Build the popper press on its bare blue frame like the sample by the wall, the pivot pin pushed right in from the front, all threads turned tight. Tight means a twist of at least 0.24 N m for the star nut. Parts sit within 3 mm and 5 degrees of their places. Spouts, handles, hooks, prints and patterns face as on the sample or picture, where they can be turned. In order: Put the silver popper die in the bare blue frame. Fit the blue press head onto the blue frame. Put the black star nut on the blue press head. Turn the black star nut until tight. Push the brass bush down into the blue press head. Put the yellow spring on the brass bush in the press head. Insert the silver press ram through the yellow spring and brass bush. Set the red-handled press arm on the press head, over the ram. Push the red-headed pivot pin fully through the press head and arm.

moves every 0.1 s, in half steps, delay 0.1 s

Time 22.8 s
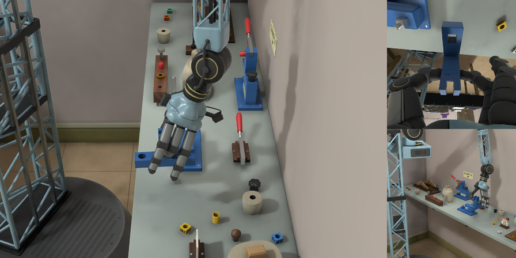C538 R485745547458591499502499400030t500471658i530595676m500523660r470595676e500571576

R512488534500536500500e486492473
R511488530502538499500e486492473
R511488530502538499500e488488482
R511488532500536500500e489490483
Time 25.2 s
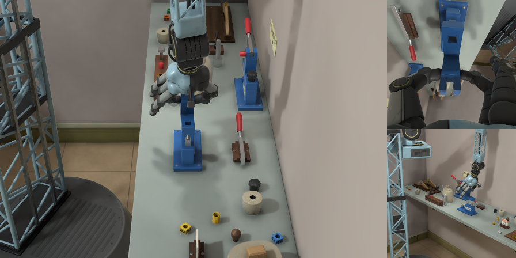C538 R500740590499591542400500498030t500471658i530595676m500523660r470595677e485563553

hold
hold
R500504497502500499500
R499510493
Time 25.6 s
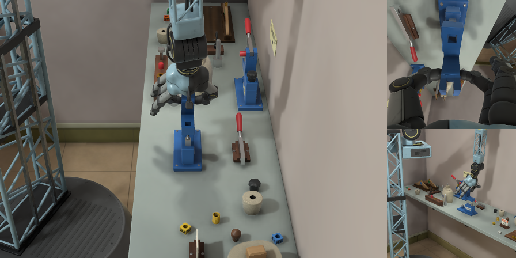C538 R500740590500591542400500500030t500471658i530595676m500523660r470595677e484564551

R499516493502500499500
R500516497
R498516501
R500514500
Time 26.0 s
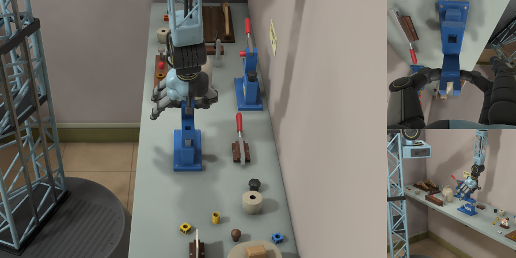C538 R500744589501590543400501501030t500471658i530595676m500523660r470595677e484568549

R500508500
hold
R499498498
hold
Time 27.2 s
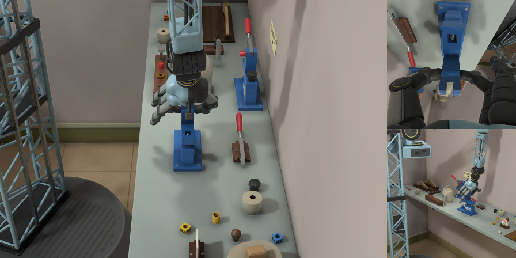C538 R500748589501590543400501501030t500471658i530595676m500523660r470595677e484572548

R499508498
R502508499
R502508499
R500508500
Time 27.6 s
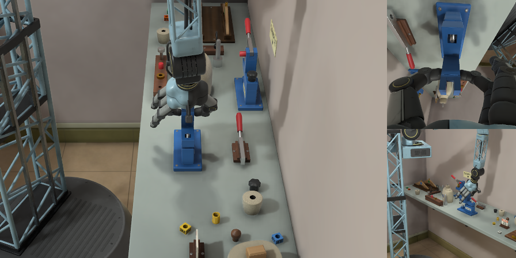C538 R500750589501590543400501501030t500471658i530595676m500523660r470595677e485574547

R500508500
R500508500
R500496500
hold
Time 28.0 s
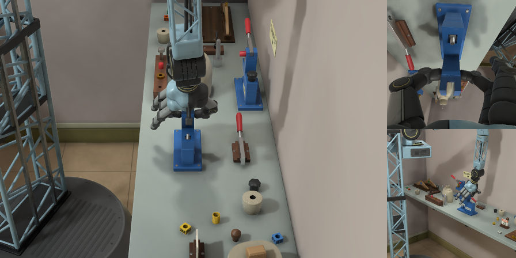C538 R500752589501590543400501501029t500471657i530595676m500524659r470595677e485576546

hold
hold
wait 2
R500500500t500513496i500501499m500478491r500501499
Rt500503506i500507496m500493505r500507496
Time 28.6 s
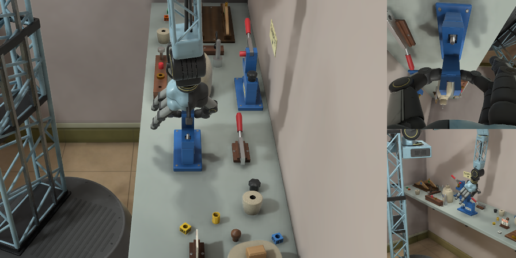C538 R500752589501590543400501501029t500471657i530595676m500524660r470595677e485576547

Rt500478520i500517491m500522520r500517491
Rt500452521i500523486m500550520r500523486
Rt500444511i500516489m500563509r500516489
Rt500461501i500514489r500514489
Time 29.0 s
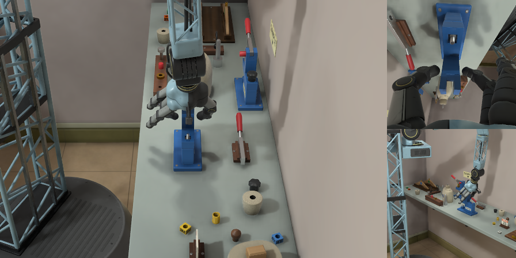C538 R500752589501590543400501501072t500451676i530610668m500546680r470610668e485576547

R499498498t500481497
Rt500490497
Rt500494498
R503494497499500498500t500499499m500498500r500501499
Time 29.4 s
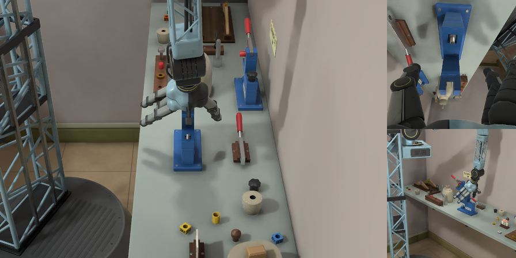C538 R500752589501590543400501501152t500413678i530623658m500589678r470623658e485576547

R509482492493498498500t500504499m500494500
R519476482487494497500t500508500m500491500
R531480472482490497500t500510499m500490499
R541488464479488496500t500510499m500490499
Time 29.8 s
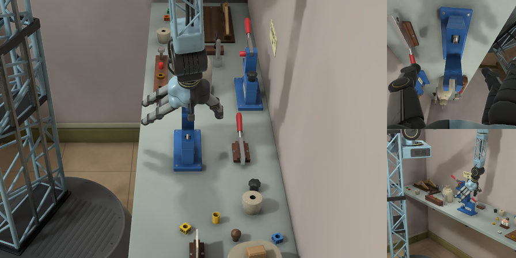C538 R502749587502592539400502499145t500415676i530624657m500583679r470625657e486571549

R544496462478488495500t500508500m500490500
R544500459478488495500t500506500m500490500
R541504459476488496500t500506500m500489500
R544506462476488496500t500506499m500489500
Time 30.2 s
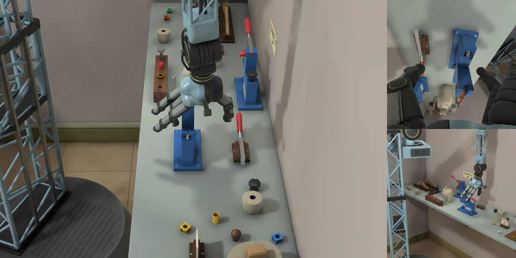C538 R511747579502597525401505489122t500425676i530624657m500570678r470625657e492567561

R544508462475488495500t500507499m500489500
R542508460475488495500t500508499m500489500
R542510460475488495500t500508500m500489500
R542512463475488495500t500509500m500489500
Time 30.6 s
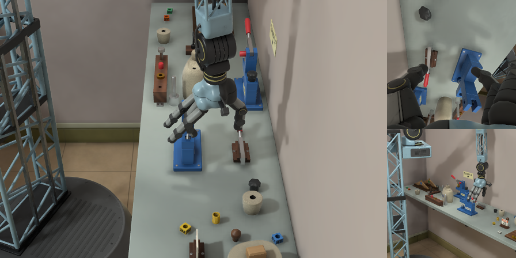C538 R520749570504600508402505479100t500433676i530624657m500557678r470625657e498567574

R542512463478488495500t500509500m500488500
R541514462478488495500t500509500m500488500
R540516460475488495500t500509500m500488500
R539520463475488495500t500509500m500489500
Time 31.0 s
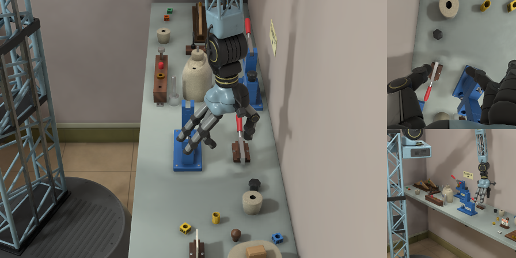C538 R529751561507599493405505470077t500442676i530624657m500543678r470625657e503570584

R539522463475488495500t500510500m500495500
R539524463475488495500t500511500m500495500
R535530467477488493500t500512500
R533536471477488493500t500512500
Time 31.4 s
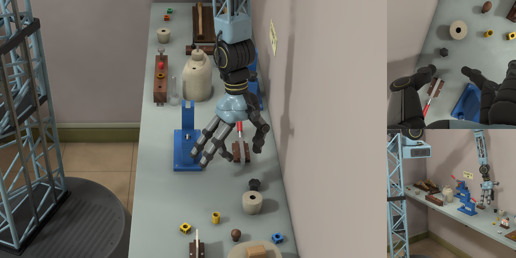C538 R537755554511597479408502462059t500452676i530624657m500534678r470625657e509578595

R526544471475488495500t500501500m500498500
R520548481478488495500t500508498i500497503m500485496r500496503
R511544488481490495500t500502500i500501500m500500501r500501500e512562537
R503534495487494497500t500504500m500503501r500501499e508550529
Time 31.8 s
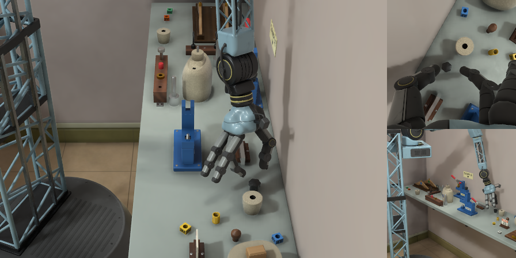C538 R544764547518591463412498453042t500461676i530624658m500527677r470624658e512591603

R499520498493498498500t500501500m500506501e504526517
Rt500503500m500503500e501510504
hold
hold
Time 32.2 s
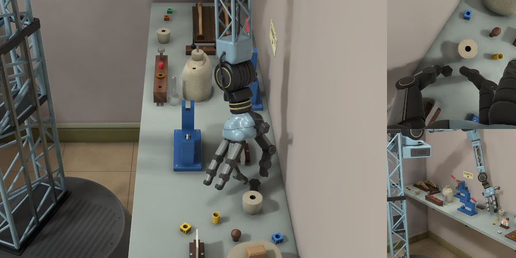C538 R545768546521588458413496450041t500465675i530624658m500529678r470624657e513598607

hold
R505508509
R510516515
R509526514
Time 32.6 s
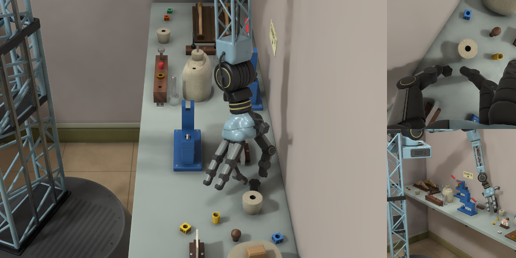C538 R546769547521588458413497450040t500467675i530624658m500530678r470624657e513598608

R506532508
R501532502
R500528500
R500516500
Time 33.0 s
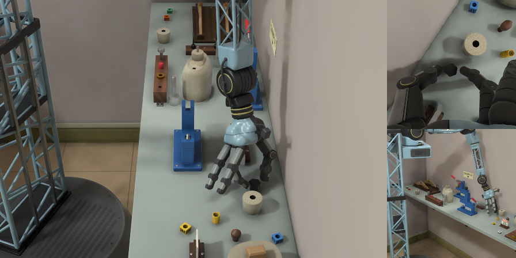C538 R547775549520588458413496451040t500467675i530624658m500530678r470624657e514605611

hold
hold
hold
Rm500499500
Rt500504500m500496500
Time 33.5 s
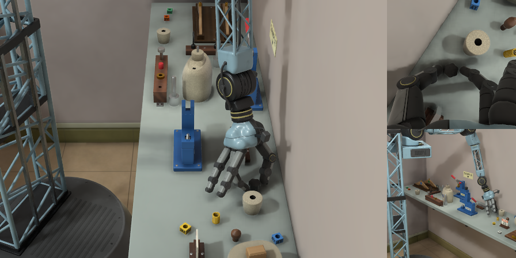C538 R547777549520588458413496451040t500467675i530624658m500530678r470624657e514607610

hold
Rm500496500
Rt500504500m500496500
Rm500496500
R500500500502502499500t500504500m500496500
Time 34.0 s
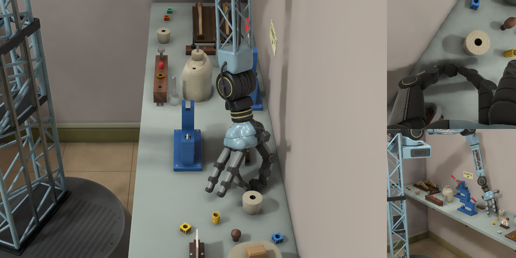C538 R547777549520588458413497451032t500471675i530624658m500526678r470624657e514607610

Rt500501500m500497499r500499501
R499500498500500500500t500503499i500498502m500493498r500496503
Rt500506498i500493505m500488496r500493506
R498498501i500490508m500489496r500492506
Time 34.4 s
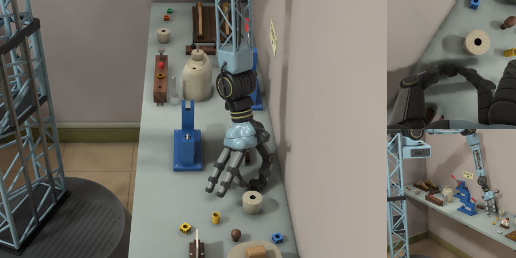C538 R547777549521588458413497451029t500472676i530624658m500524678r470624657e514607610

R498484501t500508498m500489497r500492506
R497468503i500492506r500492506
R480450511500502500500i500492505r500492505
R461440522500506500500i500492505r500492505e498432510
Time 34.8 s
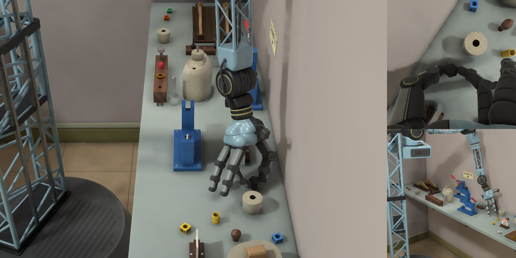C538 R547774549521588458413497451027t500473675i530613666m500523678r470614665e514603609

R444436530500508500500i500492505r500492505e496428514
R434440539501510502500i500492505r500493504
R426444539500512503500r500493504
R422446540498512501500r500493504
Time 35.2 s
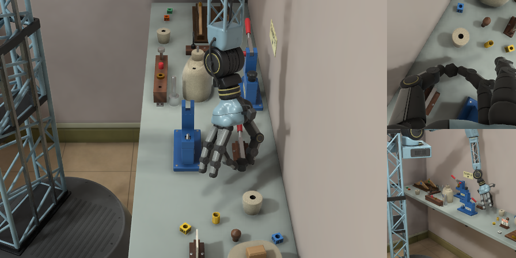C538 R536761555519588457411497455027t500473675i530603673m500523678r470604671e513588610

R420450542498512501500i500499500r500494503
R420452542501512502500r500495503e490448519
R419456543501512502500e490452519
R420460544498512501500i500497501
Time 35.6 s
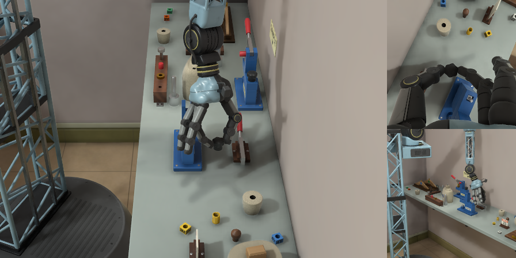C538 R521751563515588456407497462027t500473675i530599675m500523678r470597675e510575613

R426472539498512501500
R437486533500512503500i500496501r500499500
R458504521501510502500
R477516513501506502500
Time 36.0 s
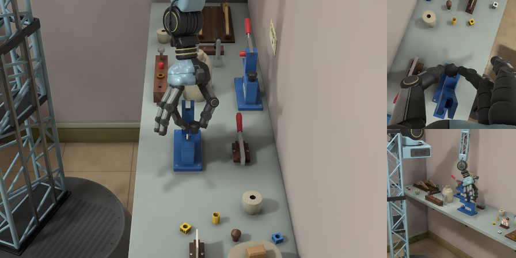C538 R504744572511588454404497471027t500473675i530596676m500523678r470595676e509569616

R491514505
hold
hold
hold
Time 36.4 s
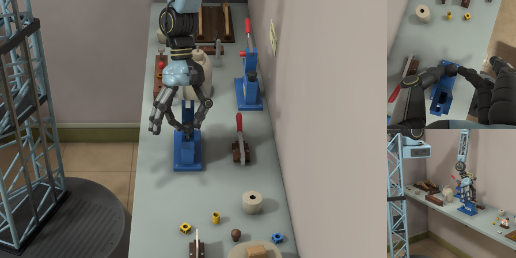C538 R501746574509589455404497474027t500473675i530595676m500523678r470594676e509571616

R501502502
R501504504
R501506507499500498500
R501508504
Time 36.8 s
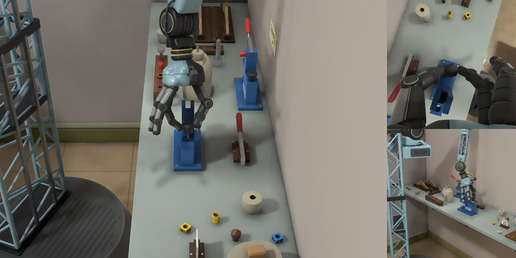C538 R501747575509589455404496474027t500473675i530595676m500523678r470594676e510571616

R501510502
R502510499
R500510500
R498510501
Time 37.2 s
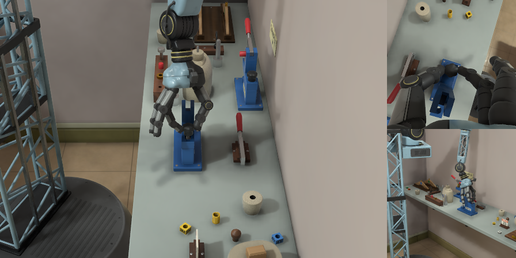C538 R501749575510588454404497474027t500473675i530595676m500523678r470594676e510574616

R498510501
R500500500
hold
hold
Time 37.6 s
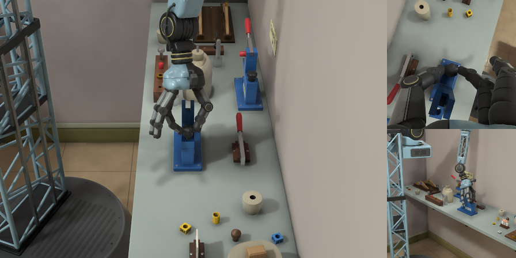C538 R501750575510588454404497474027t500473675i530595676m500523678r470594676e510575616

hold
hold
hold
hold
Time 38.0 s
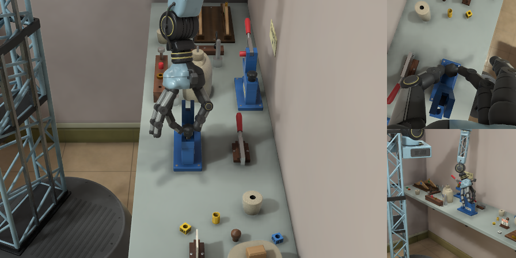C538 R501749575510588454404497474027t500473675i530595676m500523678r470594676e510574616

R500504500502500499500
R498508501
R500510500
R501510502
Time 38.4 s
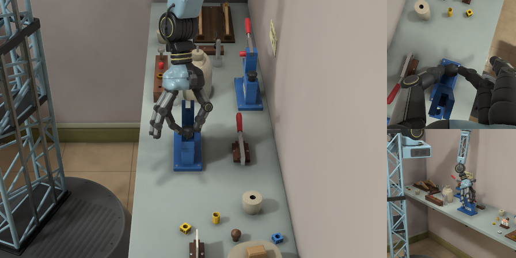C538 R501750575510589455404497474027t500473675i530595676m500523678r470594676e510575615

R501510502
R500510500
R500512500
R500500500
